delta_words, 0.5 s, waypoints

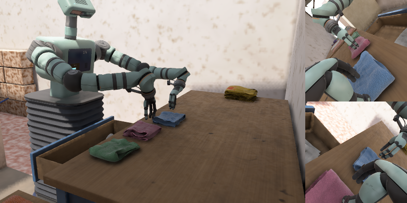R -13 353 1095, -7 99 -14, 41 16 90, 38, tips 13 14 104, 18 64 105, 4 65 105. L 112 352 1270, -6 99 -15, 36 16 92, 38, tips 13 -14 104, 17 -64 105, 3 -65 105. Base. Camera 1214, 0 25 97, 100 -1 0

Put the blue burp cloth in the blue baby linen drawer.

R right 2 down 36 near 6 cw 2 open 1t500500500i500500500m500500500 L right 5 down 36 near 12 cw 1 open 1t500501500i500500500m500500500 B500500500
